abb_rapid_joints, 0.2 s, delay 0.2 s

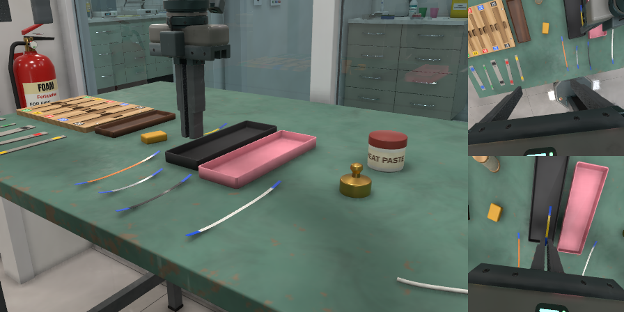R joints 91 -6 -92 65 -87 88 -112, 630 151 63, -2 0 -100, 7 -100 0, 7. L joints -23 131 32 120 124 -74 45, 467 341 250, 0 0 -100, 0 -100 0, 128. Torso joints 671. Camera 157 -372 272, 69 63 -34, 67 -74 -2
T_ROB_R: MoveAbsJ [91.2,-6.3,-92.4,65.3,-87.1,88.4,-112.4], vmax, fine, tool0;
T_ROB_R: g_MoveTo 6.5;
T_ROB_L: MoveAbsJ [-22.9,131.0,31.8,120.4,123.9,-73.9,45.1], vmax, fine, tool0;
T_ROB_L: g_MoveTo 128.0;
Set_torso [671.0];

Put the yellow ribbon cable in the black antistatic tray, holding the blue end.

T_ROB_R: MoveAbsJ [88.1,-10.3,-94.2,56.4,-89.6,85.4,-117.8], vmax, fine, tool0;
T_ROB_R: g_MoveTo 8.0;
T_ROB_L: MoveAbsJ [-22.9,131.0,31.8,120.4,124.0,-73.9,45.1], vmax, fine, tool0;
